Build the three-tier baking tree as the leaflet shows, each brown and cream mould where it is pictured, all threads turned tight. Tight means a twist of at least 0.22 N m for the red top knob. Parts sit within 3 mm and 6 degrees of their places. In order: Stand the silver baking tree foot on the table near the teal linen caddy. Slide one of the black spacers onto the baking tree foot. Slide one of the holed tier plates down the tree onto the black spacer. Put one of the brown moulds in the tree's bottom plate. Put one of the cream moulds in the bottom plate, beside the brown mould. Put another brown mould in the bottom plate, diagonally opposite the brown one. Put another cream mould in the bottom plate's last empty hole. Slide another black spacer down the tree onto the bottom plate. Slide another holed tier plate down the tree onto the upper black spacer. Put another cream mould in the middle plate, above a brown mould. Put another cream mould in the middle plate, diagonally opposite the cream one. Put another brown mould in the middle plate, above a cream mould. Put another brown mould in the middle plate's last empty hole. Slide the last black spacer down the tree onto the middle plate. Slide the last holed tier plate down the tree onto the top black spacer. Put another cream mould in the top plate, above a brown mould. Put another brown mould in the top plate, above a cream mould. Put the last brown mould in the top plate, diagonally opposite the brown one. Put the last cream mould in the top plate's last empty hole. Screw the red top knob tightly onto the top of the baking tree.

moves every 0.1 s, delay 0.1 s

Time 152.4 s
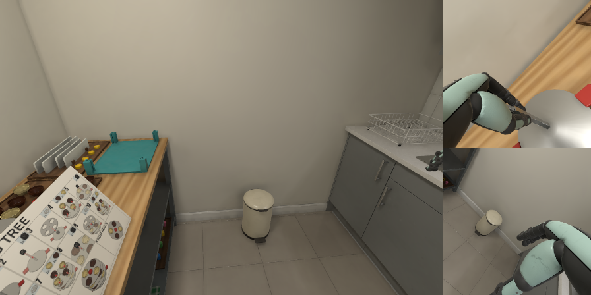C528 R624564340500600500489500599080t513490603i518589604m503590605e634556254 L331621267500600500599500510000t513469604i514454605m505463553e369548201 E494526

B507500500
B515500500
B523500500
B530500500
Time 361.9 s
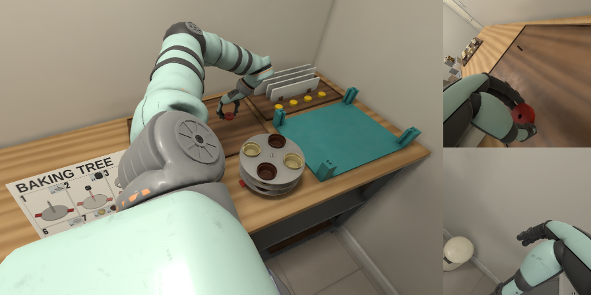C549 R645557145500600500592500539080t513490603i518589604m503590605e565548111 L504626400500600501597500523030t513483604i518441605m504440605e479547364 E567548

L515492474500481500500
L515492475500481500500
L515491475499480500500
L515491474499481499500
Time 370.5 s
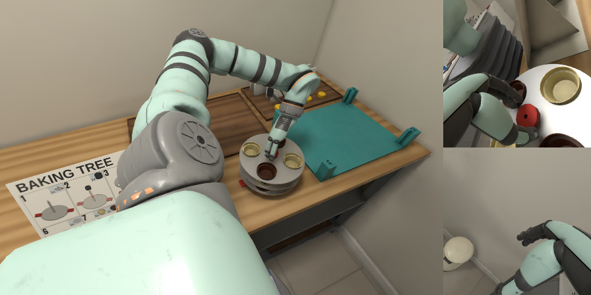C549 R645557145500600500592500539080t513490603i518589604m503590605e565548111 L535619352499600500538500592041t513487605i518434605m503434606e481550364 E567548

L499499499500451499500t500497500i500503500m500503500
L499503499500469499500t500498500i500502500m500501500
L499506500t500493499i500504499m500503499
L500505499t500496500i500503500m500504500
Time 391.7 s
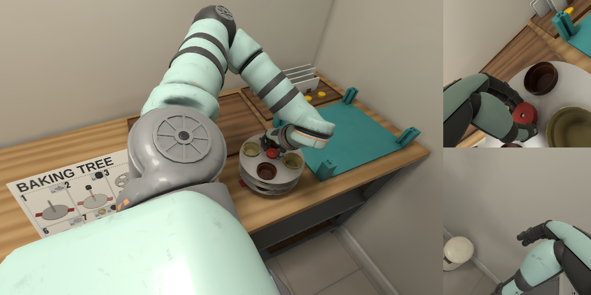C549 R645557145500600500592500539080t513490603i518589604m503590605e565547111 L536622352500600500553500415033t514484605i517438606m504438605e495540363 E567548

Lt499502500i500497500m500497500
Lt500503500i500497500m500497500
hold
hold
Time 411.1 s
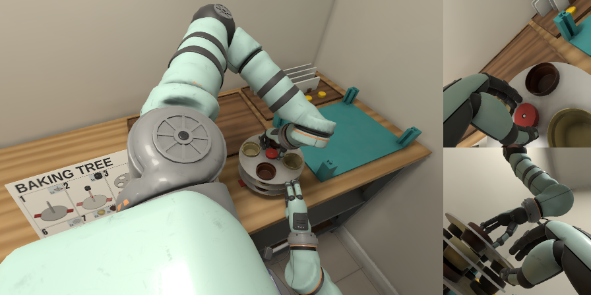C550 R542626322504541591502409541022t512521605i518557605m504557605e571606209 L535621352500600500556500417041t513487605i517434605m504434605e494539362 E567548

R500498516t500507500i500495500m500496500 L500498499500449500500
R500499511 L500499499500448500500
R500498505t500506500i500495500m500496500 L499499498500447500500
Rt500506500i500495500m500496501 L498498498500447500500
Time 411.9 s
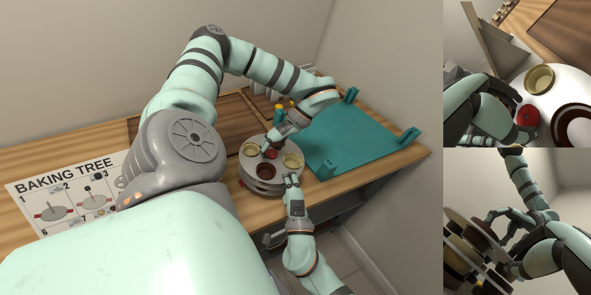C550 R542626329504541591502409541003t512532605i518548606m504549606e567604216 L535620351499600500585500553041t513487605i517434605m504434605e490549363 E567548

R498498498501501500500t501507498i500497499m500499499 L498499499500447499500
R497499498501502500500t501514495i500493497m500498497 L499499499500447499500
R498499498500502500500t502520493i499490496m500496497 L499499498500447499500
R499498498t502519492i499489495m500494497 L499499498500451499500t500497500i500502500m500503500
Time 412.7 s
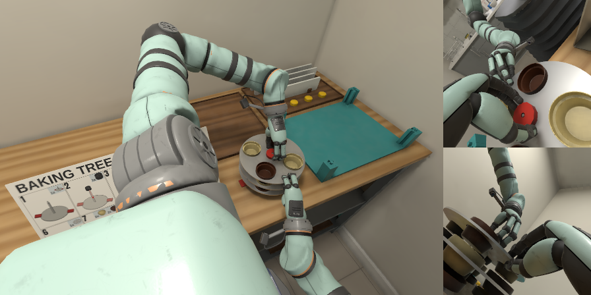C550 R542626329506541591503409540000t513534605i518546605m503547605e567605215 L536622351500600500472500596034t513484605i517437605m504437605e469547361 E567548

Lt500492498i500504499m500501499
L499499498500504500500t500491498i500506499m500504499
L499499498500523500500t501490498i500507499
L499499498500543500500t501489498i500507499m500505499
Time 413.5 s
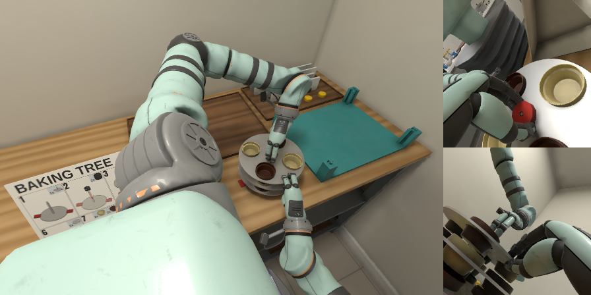C550 R542626329506541591503409540000t513534605i518546605m503547605e566605215 L535622351501600500544500590030t513481604i518439605m503439605e481552363 E567548

L499499499501554501500t500490498i500506499m501503499
L499498499501554501500t500491498i500505499
L499498499501554500500t499493499i500504499m501502500
L499499499500554500500t499493499i500503500
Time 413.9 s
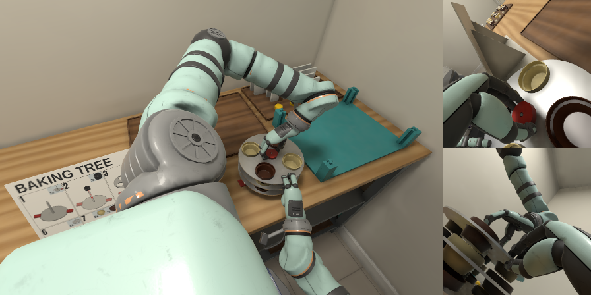C550 R542626329506540591503409540000t513534605i518546605m503547605e566605215 L535622351500600500596500529031t513482604i518439605m503439605e493550363 E567548

L499499500500553501500
L499498500501553500500t499495499i500502500m500501500
L499498498501553500500t498495499
L499498497500549500500t498497500i499500500
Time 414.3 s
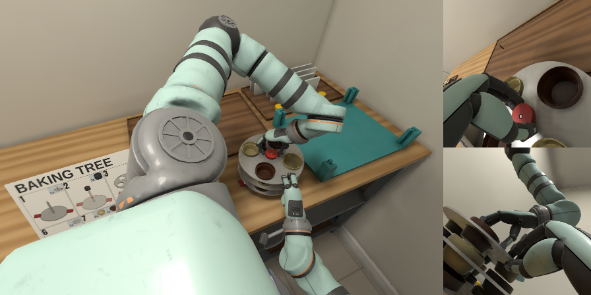C550 R542626329506541591503409540000t513534605i518545605m503547605e566605215 L535622352500600500586500449030t515483604i518440605m504439605e496543362 E567548

L499498497500530500500t498499500i500499500
L498498497500510500500t498501500i500499500m501500500
L498499498t498502500i501498500m501499500
R500498499 Lt497502500i500497500m500498500
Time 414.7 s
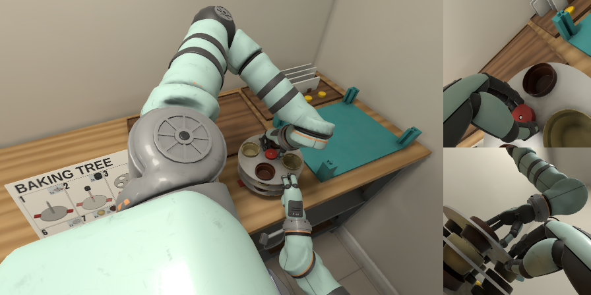C550 R542626329506541591503409540000t513534605i518545605m503546605e566605215 L536622352500600500553500415032t517483605i518440605m504438605e494540362 E567548

Lt498502500i500496500m500497500
Lt498503500i500496500m500496500
hold
Li500499500
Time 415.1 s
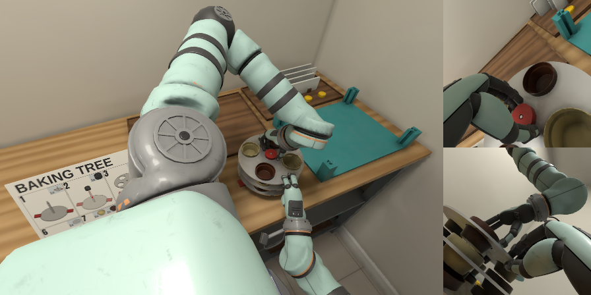C550 R542626329506541591503409540000t513534605i518545605m503546605e566605215 L535622352500600500554500416039t515487605i518436605m504435605e494540362 E567548

Lt499500500i500499500
Lt499500500
Lt499500500
Lt499500500
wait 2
L499494498
L498490497500497500500
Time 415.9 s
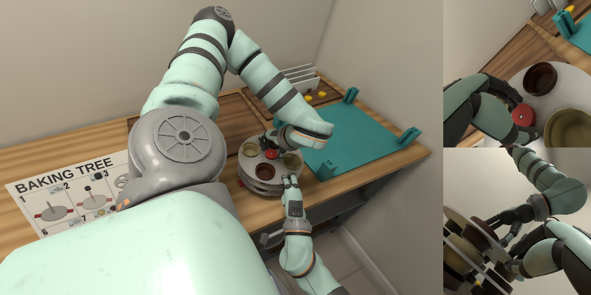C550 R542626329506541591503409540000t513534605i518545605m503546605e566605215 L535622352500600500554500416042t513488605i518434605m504434605e494540362 E567548

L498492497500480500500m499500500
L499496498500461500500
L499498499500453500500
L500498499500453500500
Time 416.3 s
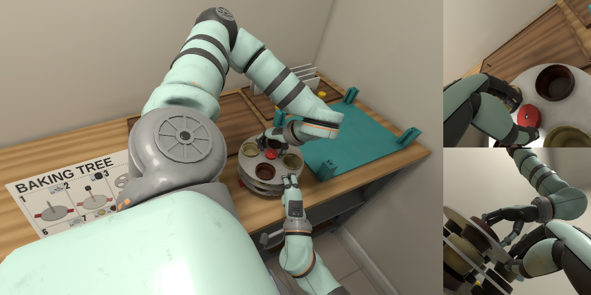C550 R542626329506541591503409540000t513534605i518545605m503546605e566605215 L535620351501600500582499443042t513488605i518434605m503434605e496541362 E567548

L499499499500453500500
Rt501518493 L498499498500453500500
L498498498500453500500
L499498499500453500500
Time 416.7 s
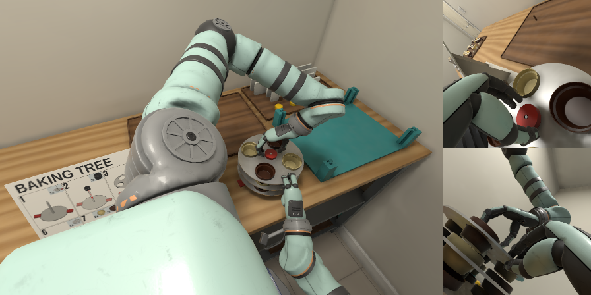C550 R542626329506541591503409540000t512534605i518545605m503546605e566605215 L534620351500600500599500513042t513488605i518434605m503434605e495546362 E567548

L499499499500453500500
L499499499500453500500
L499498498500453499500
L499498498500453499500
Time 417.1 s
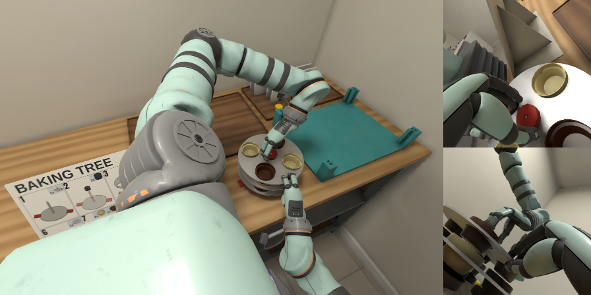C550 R542626329506541591503409540000t512534605i518545605m503546605e566605215 L535620351499600500565500576042t513488605i518434605m503434605e487550363 E567548

L498499498500453499500
L499499498500456499500t500497500i500503500m500503500
L499502499500473499500t500495500i500505500m500505500
L499505499500491499500i500505500m500505500
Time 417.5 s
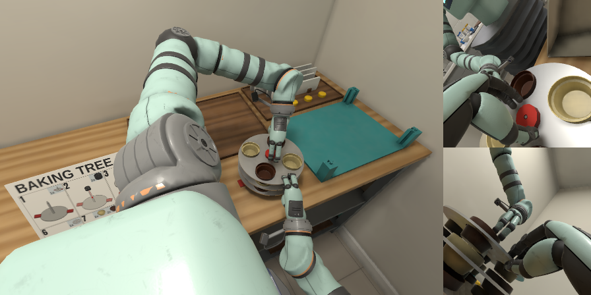C550 R542626329506541591503409540000t512533605i518545605m503546605e566605215 L535620351500600500505500600039t513487605i518435605m503435605e474549362 E567548

L500504498t499495500i500505500m500505500
Lt499500500i500505500m500505500
Lt499498500i500501500m500501500
Lt501483496i499509498m501504498
Lt502468489i499517494m501509496
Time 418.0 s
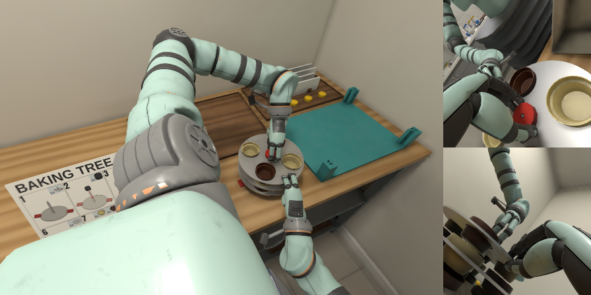C550 R542626329506541591503409540000t512533605i518545605m503546605e566605215 L535622351500600500501500600033t513485605i518440605m503440606e473549362 E567548

Lt504460483i499524491m501513495
Lt503463483
R499498499500501500500 Lt502462483i499525491m500515495
R498498498500502500500 L500499498
R498498498 L501501498m501515495
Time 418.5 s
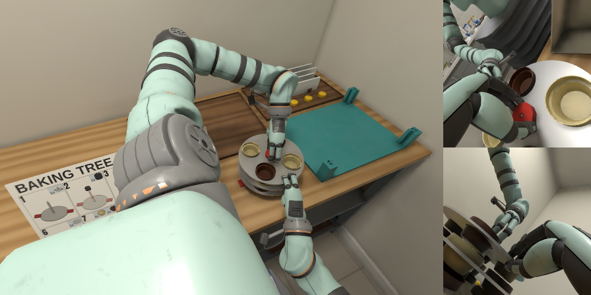C550 R542626329507540591503409540000t512533605i518545605m503546605e566606215 L535622351500600500501500600028t515481604i517441605m503440605e473549362 E567548

L501504499500504500500
L501504499500521500500
L501503499500539500500
L501503499501548501500
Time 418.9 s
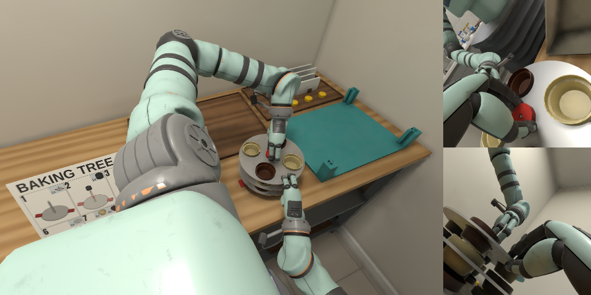C550 R542626329508540591504408540000t512533605i518545605m503546605e566606215 L535622351501600500515500599027t516481604i515442605m502441605e476551363 E567548

L501503499501550501500t497463483
L500503499501550500500
L500503499500550500500
L500503498500551501500t494463483m502512496
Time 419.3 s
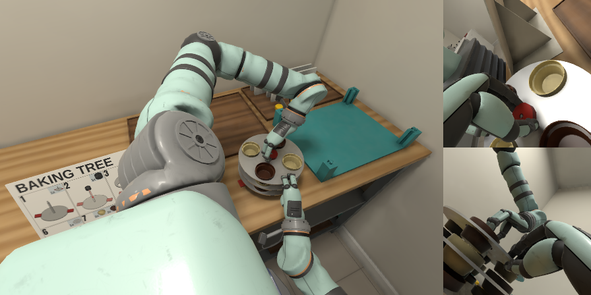C550 R542626329508540591504408540000t512533605i518545605m503546605e565606215 L535623351501600500577500564026t519481604i515442605m502442605e488552363 E567548

L500502498501551500500
L500502498501551500500
L500502498501550500500t492463483i502525491
L500502498500550501500
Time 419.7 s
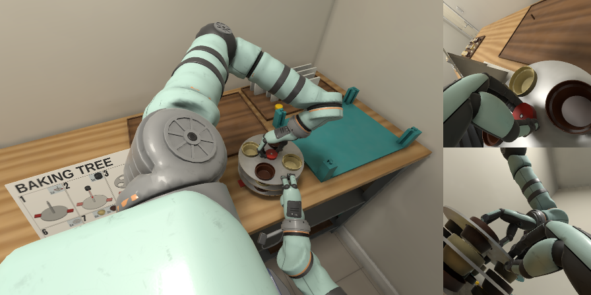C550 R541626329508540591504408540000t512533605i518545605m503546605e565606215 L535623351501600500600499493026t519481604i515442605m503442605e496547363 E567548

L499502498500547501500
L499502498500530500500t491463483i503525490
L499502498500512500500
Lt489463482i499523490
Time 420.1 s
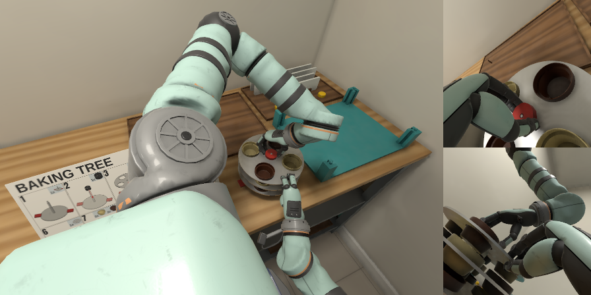C550 R541626329508540591504408540000t512533605i518545605m503546605e565606215 L535623351500600500578500438026t520481604i518442605m503442605e497542362 E567548

L498502498i492512496m502515495
Lt494471488i494509497m501512496
Lt499491498i501504499m501506498
Lt505504501i505501500m499503499
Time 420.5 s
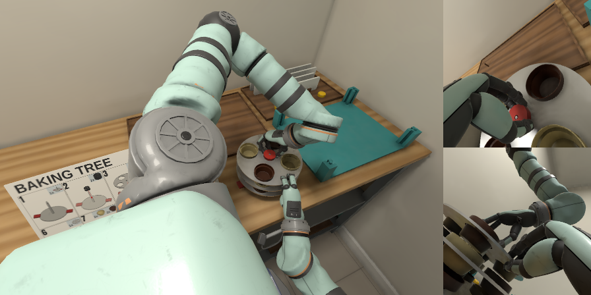C550 R541626328508540591504408540000t512533605i518544605m503546605e564606215 L535623351500600500576500436022t513477603i521447604m503437606e496542362 E567548

Rt501520492m501495498 Lt504504501i504500500m500502499
Lt502504500i502498499m499501499
Lt500503500i502498500m500499500
Lt498507500i500492501m500496500
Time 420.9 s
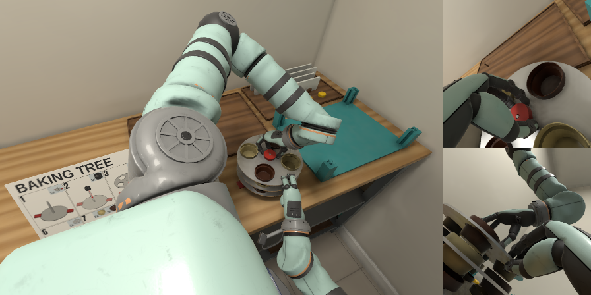C550 R541626329508540591504408540000t512533605i518545605m504546605e565606215 L535623351500600500576500435026t518481604i526447604m503437605e497542362 E567548

Lt497505500i498491501m501495500
Lt496503500i494492501m501495500
Lt497500500m501496500
L499497499t497501501i495496501m501495500
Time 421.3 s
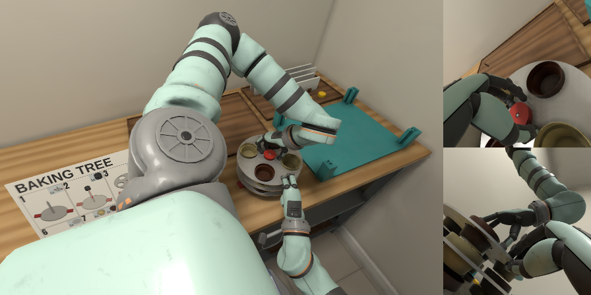C550 R541626329508540591504408540000t512533605i518545605m504546605e565606215 L535623351500600500576500435038t516486604i524438605m503433605e497542362 E567548

L499492499i496497500
L500487498500497500500t499501500
L500490498500480500500m499502500
L499496499500463500500m499505500
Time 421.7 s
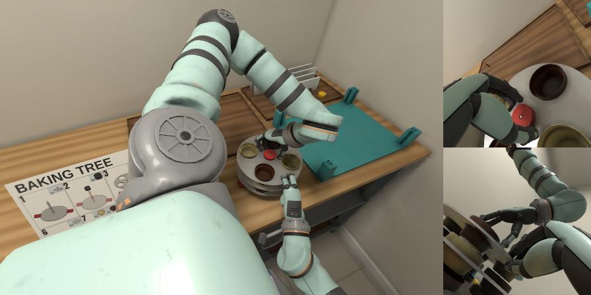C550 R541626329508540591504408540000t512533605i518545605m504546605e565606215 L535621351500600500577500436043t513487605i518434605m504429605e496541362 E567548

L499499499500456500500
L499499499500455500500m500503500
Rt503520492i499491497m500496498 L499498499500455500500
L498498498500455500500
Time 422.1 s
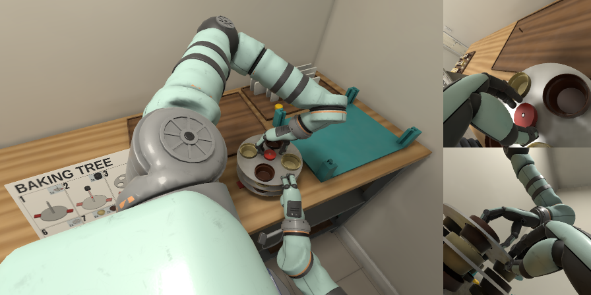C550 R541626329508540591504408540000t512533605i518545605m504546605e565606215 L535620351500600500600500494041t513488604i518434605m503433605e495545362 E567548

L498499498500455500500
L499499498500455500500
L499498499500455499500
L499499499500458499500t500498500i500502500m500503500
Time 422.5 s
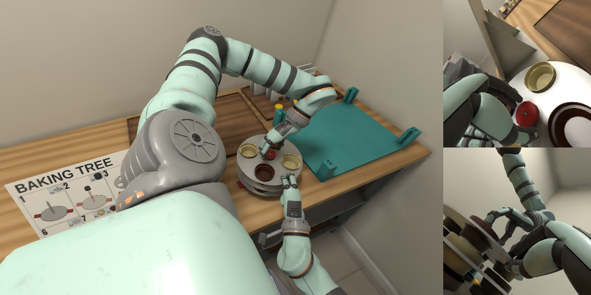C550 R541626329508540591504408540000t512533605i518545605m504546605e565606215 L535620351499600500580500559041t513488604i518434605m503434605e489550363 E567548

L498502499500474500500t500495500i500505500m500505500
L499505499m500505500
L500504499500499499500t500496500i500504500m500505500
Lt500496500i500499500m500499500
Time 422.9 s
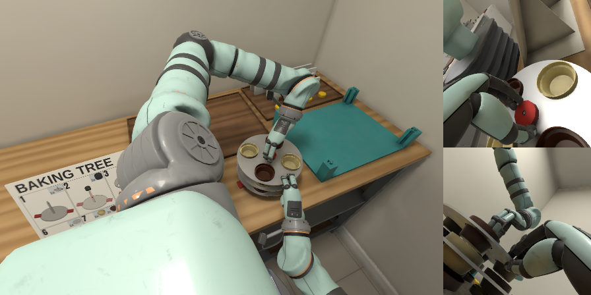C550 R542626329508540591504408540000t512533605i518545605m504546605e565606215 L535621351499600500550501586034t513484604i518437605m503438605e483552363 E567548

Lm500499500
R499498499 Lt500496500
Lt500494499i499506499m500504499
L499499498t502480494i499516497m500509498
L499501498t503467486i499525493m501514495
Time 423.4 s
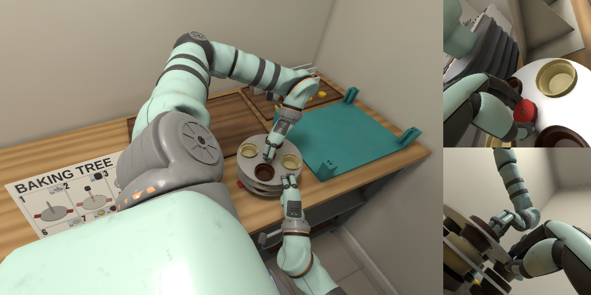C550 R541626329508540591504408540000t512533605i518545605m504546605e565606215 L535622351500600500550500586030t513480604i518436605m503438605e483552363 E567548

L499503498500502500500t504465484i499526492m501513496
L499503499500514500500t505464483i499526491m501514495
L499502499500526500500
L500502499501531500500
